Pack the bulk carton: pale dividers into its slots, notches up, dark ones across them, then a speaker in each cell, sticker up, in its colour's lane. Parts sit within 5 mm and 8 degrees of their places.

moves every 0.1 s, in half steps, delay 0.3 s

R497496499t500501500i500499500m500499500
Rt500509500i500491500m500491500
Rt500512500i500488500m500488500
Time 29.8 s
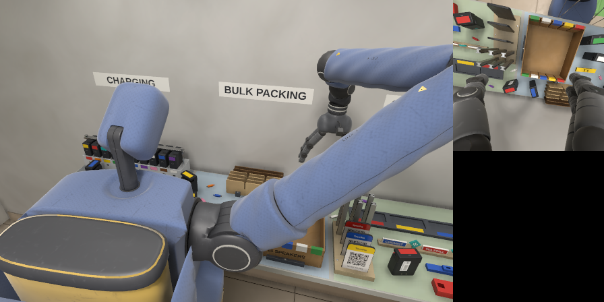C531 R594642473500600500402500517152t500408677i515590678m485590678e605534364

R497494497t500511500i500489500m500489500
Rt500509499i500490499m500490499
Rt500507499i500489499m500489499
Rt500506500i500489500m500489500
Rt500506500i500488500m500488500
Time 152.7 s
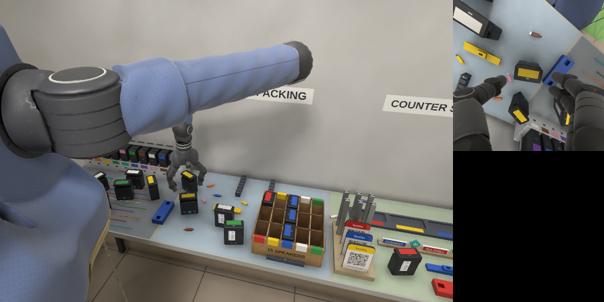C531 R461692500500600500402500481085t500445677i515554679m485553678e546556460

R497532496e494518503
R498514498e500506500
Re502504498
hold
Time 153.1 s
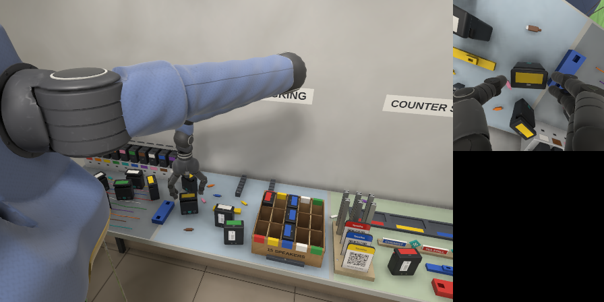C531 R461704502500600499401500487085t500445677i515554679m485553678e544562462

hold
hold
hold
Rt500505500i500496500m500495500
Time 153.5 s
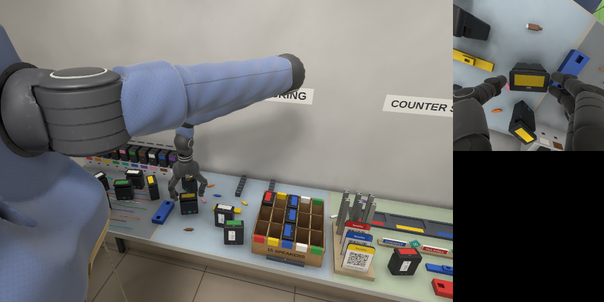C531 R461705502500600500401500487085t500445677i515554679m485553678e544562462

hold
Ri500496500m500495500
Rt500505500i500495500m500495500
Rt500505500m500501500
Rt500500499i500495500m500501500
Rt500503499i500498499m500497499
Rt500507499i500494499m500493499
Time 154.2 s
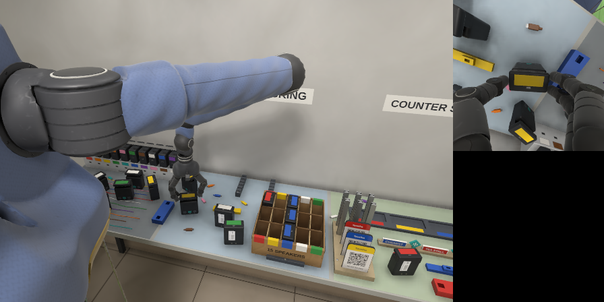C531 R461705502500600500401500487075t500451677i515549679m485549678e544562462

Rt500513499i500492499m500490499
Rt500513499i500491499
R498484498t500513498i500490499m500490499
R500464498m500489499
R508434497500498500500
R520404497502494500500
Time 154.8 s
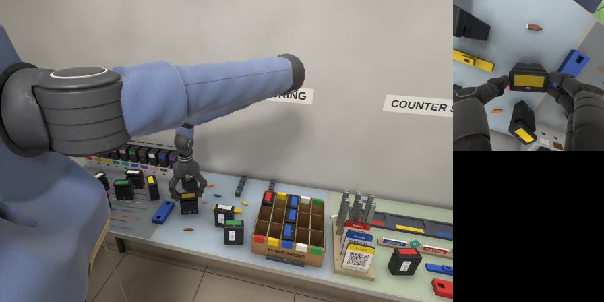C531 R461705501500600500401500487073t500452676i515548678m485548678e544562462

R542394495502486500500e541440454
R568404492500476498500e550440440
R592426490498468498500e560454423
R610450489498462500500e561472410
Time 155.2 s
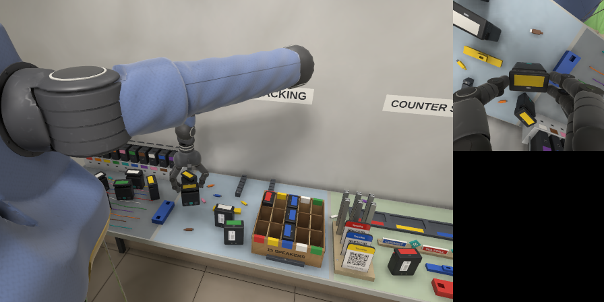C531 R465690501500600501401500483073t500453676i515548678m485548678e548555457

R618472488500460500500e560484404
R620484487500460498500e555492407
R620492487500458498500e544498415
R620496489502458498500e540500416
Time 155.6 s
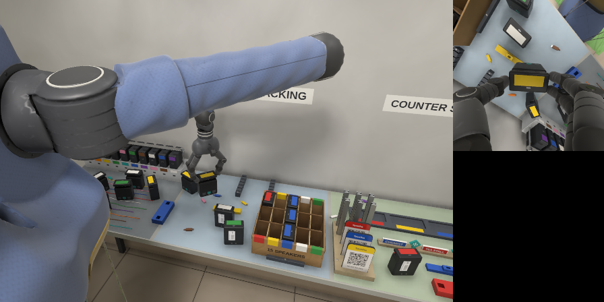C531 R490676499499600500410499455073t500452676i515548678m485548678e564544435

R622496487502458498500e535506419
R622496487502458498500e531506422
R622496487502458498500e526508426
R622494487502458498500e521508433
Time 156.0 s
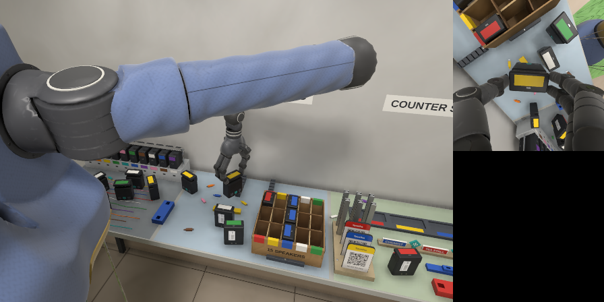C531 R517675496499600500429499430073t500452676i515548678m485548678e573544416

R618494488500460498500e518506442
R616496488500460498500e512506455
R598496489502466498500e508504464
R572496492502476498500
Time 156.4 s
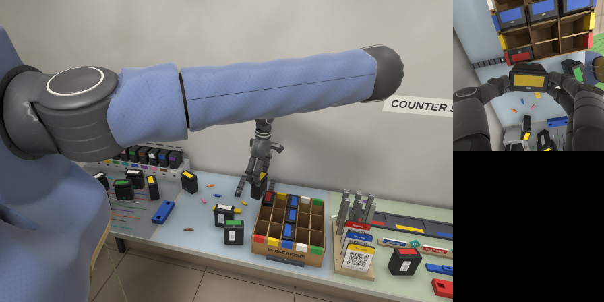C531 R544675493499600500454499411073t500452676i515548678m485548678e578545401

R540494495502486498500
R514494498
R500494500500498498500
R496496499
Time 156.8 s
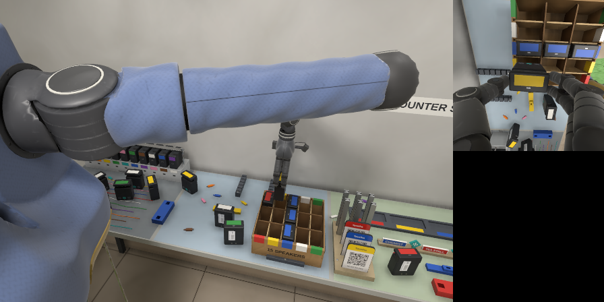C531 R561676491499600500473500404073t500452676i515548678m485548678e580546394

R496496499500500498500
R496506499
R494526499e498514514
R494540499e495522519
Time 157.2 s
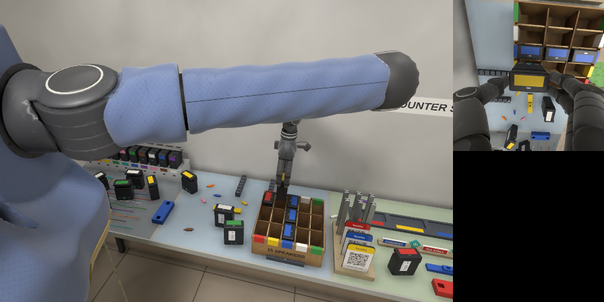C531 R561676491500600500474499404073t500452676i515548678m485548678e580546394

R495544497
R498546498
R498554498
R497560496
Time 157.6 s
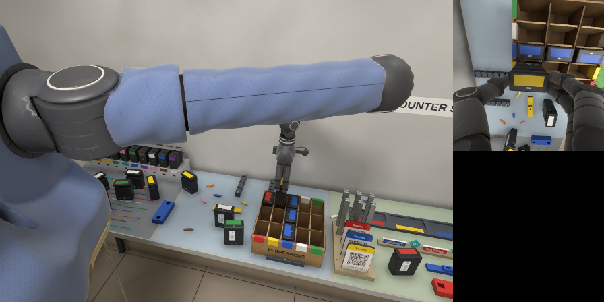C531 R560684492500600499474499404073t500452676i515548678m485548678e579549397

R497558496
R497548496
R497532496
R498514498
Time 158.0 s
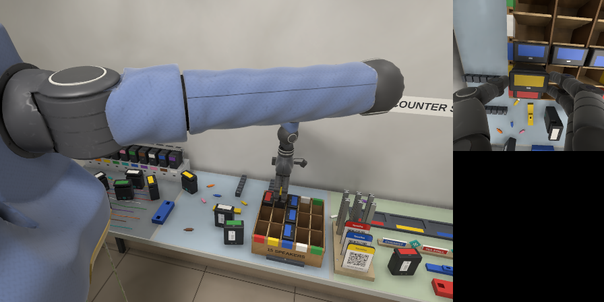C531 R561698492500600499474499404073t500452676i515548678m485548678e578552402

R498502498
hold
hold
hold
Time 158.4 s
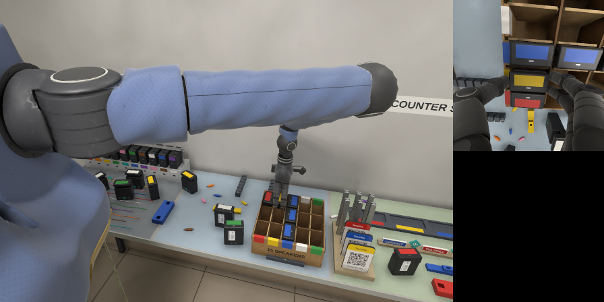C531 R560703492500600499474500404073t500452676i515548678m485548678e577554404

Rt500506500i500495500m500495500
Rt500499500i500499500m500499500
Rt500498500i500502500m500501500
Rt500498500i500503500m500503500
Rt500497500i500504500m500504500
Rt500495500i500504500m500505500
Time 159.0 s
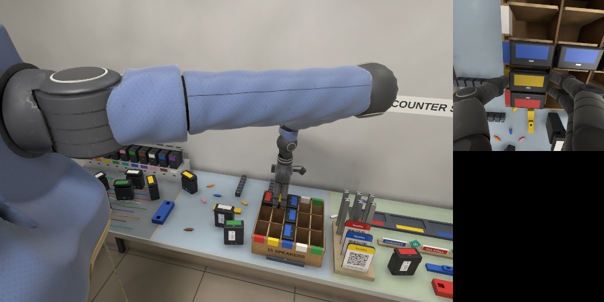C531 R560703492500600500474500404075t500451677i515549678m485548678e577554404

Rm500503500
hold
hold
hold
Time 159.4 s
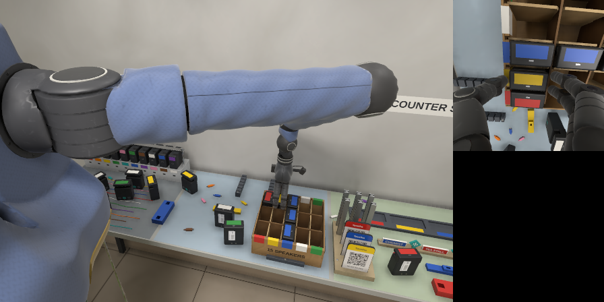C531 R560703492500600500474500404084t500446677i515553678m485553678e577554404

R495484497
R489462498
R466446502500498500500
R428438504500496500500
R398444508500494500500
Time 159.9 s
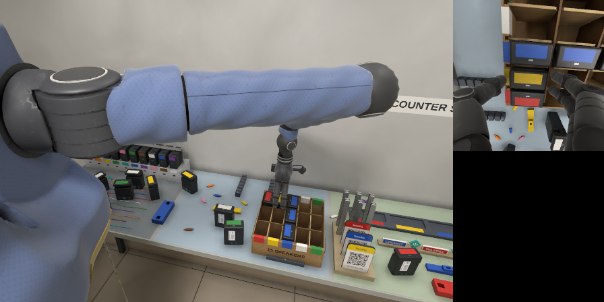C531 R560699492500600500473500404085t500445677i515553678m485553678e578553402

R380464509498492500500e486490549
R372482510498492500500
R372490510498492500500
R373496508500492500500
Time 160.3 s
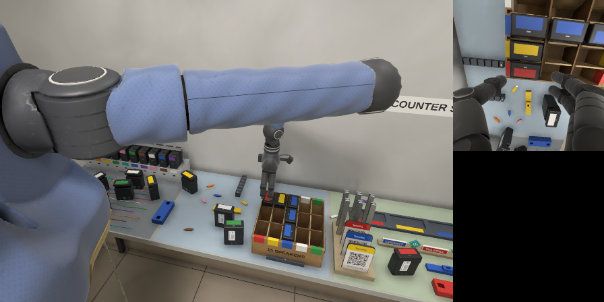C531 R540689494500600500478500403085t500445677i515553678m485553678e577550407

R371498508500492500500e469502577
R371498506500492502500e460502584
R371496508498492502500e460502582
R371498506498492502500e454510583
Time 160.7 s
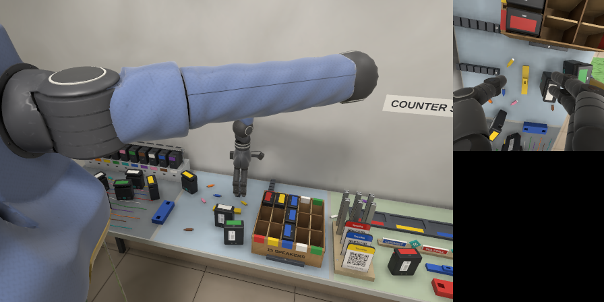C531 R516688496501600500483500402085t500445677i515553678m485553678e573551418

R371498508500492500500e448510586
R371498508500492500500e442512587
R371496508500492502500e436508586
R371498506500492502500
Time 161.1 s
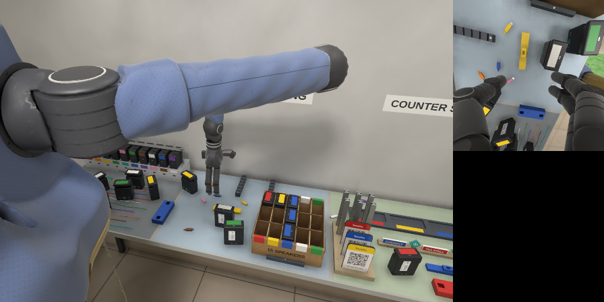C531 R484689499501600500490500401085t500445677i515553678m485553678e560552443

R373498508500492500500
R373498508500492500500e417514583
R372496510500492502500e411508581
R371498508500492502500
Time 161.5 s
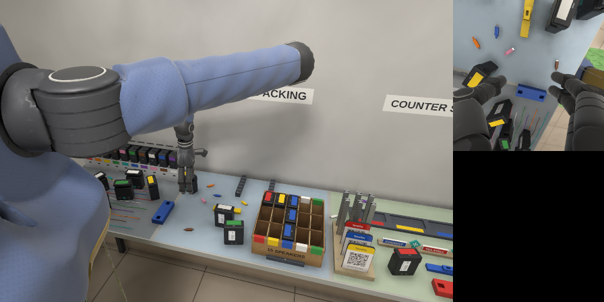C531 R460689501501600500495500400085t500445677i515553678m485553678e548553458

R371498508500492500500
R373498508500492500500
R373498508500492502500e399516558
R371498508500492502500e396512555
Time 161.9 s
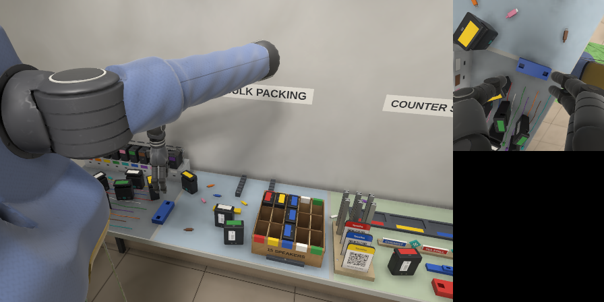C531 R428689504501600500502500400085t500445677i515553678m485553678e521556481

R371496508500492502500e387508552
R371500506500492500500
R372496510502492500500
R371498508502492502500
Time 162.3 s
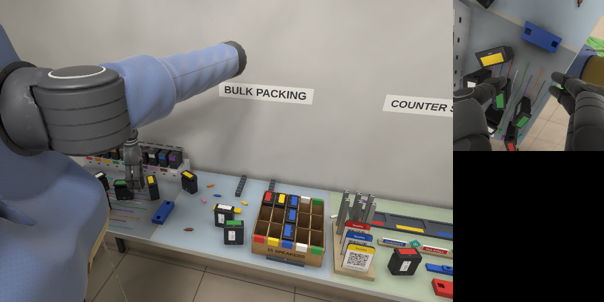C531 R404689506500600499507499400085t500445677i515553678m485553678e503558491

R373498508500492502500
R375498508500492500500e386508522
R373498508502492500500e379506517
R371498508502492502500e382508510
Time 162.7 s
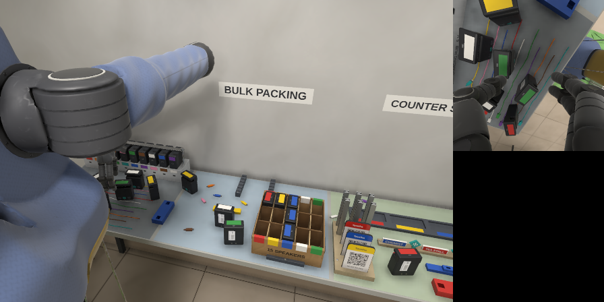C531 R376689509500600500513499401085t500445677i515553678m485553678e477561501

R371500508502492502500
R376498509502492502500
R378498509500492502500
R394498506500494500500
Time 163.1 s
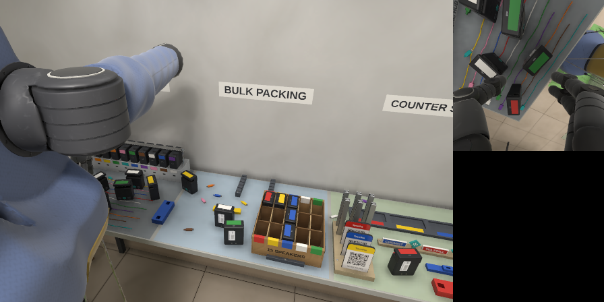C531 R345689512500600500520499402085t500445677i515553678m485553678e444563505

R423498503502494500500
R456498502
R482498499
R498498498
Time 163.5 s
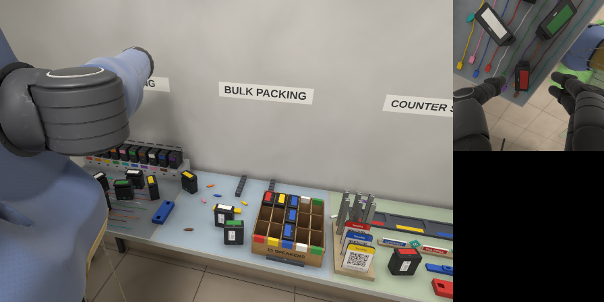C531 R322689514501600499525499403085t500445677i515553678m485553678e422565503

hold
hold
hold
hold
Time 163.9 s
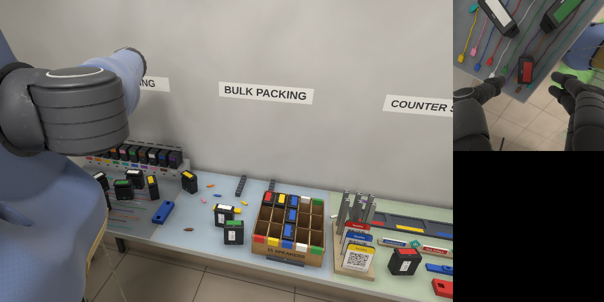C531 R320689514500600500525500403085t500445677i515553678m485553678e419565503

R500500498
R502500498
hold
hold
hold
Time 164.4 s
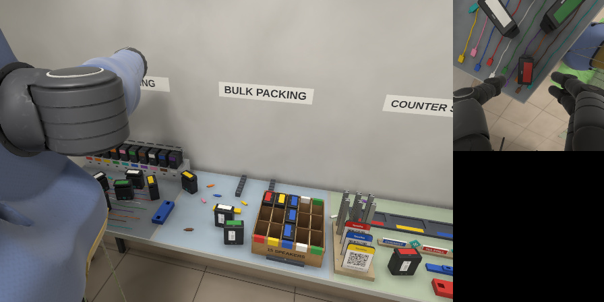C531 R320690514500600500525500403085t500445677i515553678m485553678e420565503

R497520505500502500500t500509500i500492500m500491500
R494542511500504500500t500512500i500488500m500488500
R493556509t500512500i500488500m500488500
R495558505t500511500i500488500m500489500
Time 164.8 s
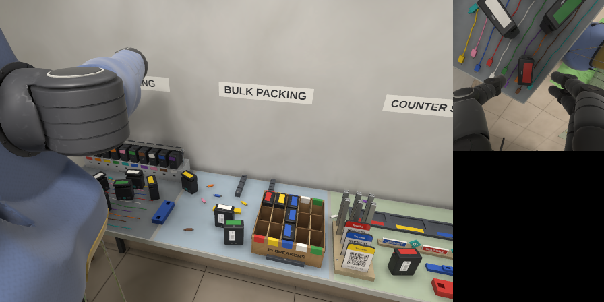C531 R320690514500600500525500403085t500445677i515553678m485553678e420565503

R498548500t500503500i500498500m500498500
R500532498t500502500i500497500m500498500e491518495
R498514498t500503500i500497500m500498500
Rt500508499i500493499m500494499
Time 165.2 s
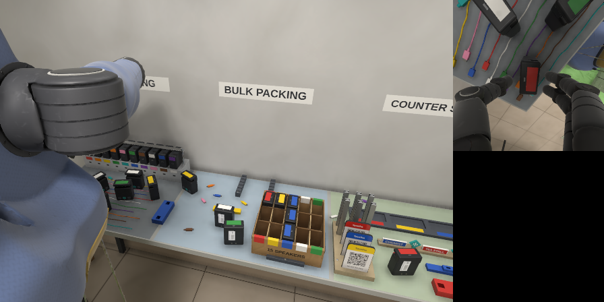C531 R319704516500600499524499403056t500460677i515539678m485539678e417574501

Rt500502500i500499500m500499500
R502498498t500506499i500495499m500495499
Rt500498500i500501500m500500501
R500498498
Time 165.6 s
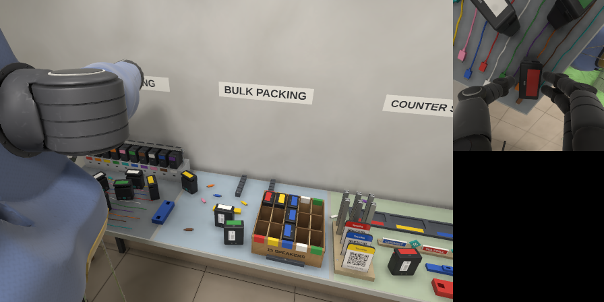C531 R319706517500600500524500403048t500465676i515535678m485536678e416575500

Rt500504500i500496500m500496500
Rt500504501m500495500
Rm500494499
Rt500504500i500496500m500495500
Rt500506500i500501500m500495500
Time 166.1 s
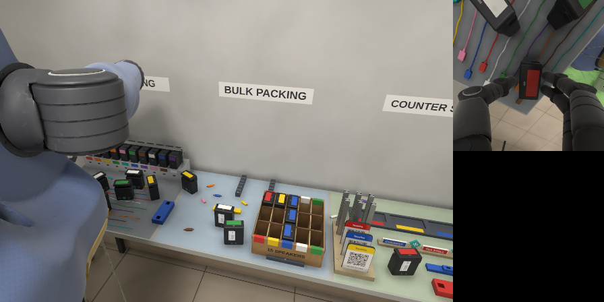C531 R319706517500600500524500403045t500466676i515534678m485534678e416575500

Rt500504499i500499500m500499500
Rt500507498i500495499m500495499
Rt500510496i500490498m500491497
R500486498t500511497m500490497
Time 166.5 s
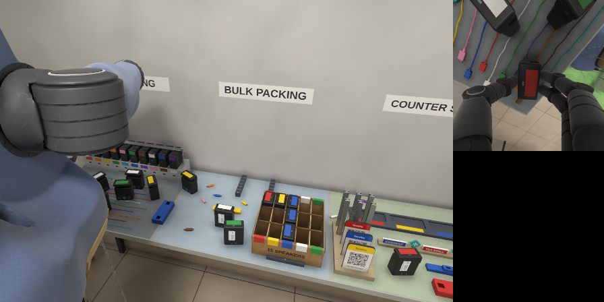C531 R319706516500600500524500403039t500470677i515532678m485530679e416575500

R500464498t500512496i500489497m500489497
R507434495500504500500
R521404490500508500500
R544394486500512500500i500490498
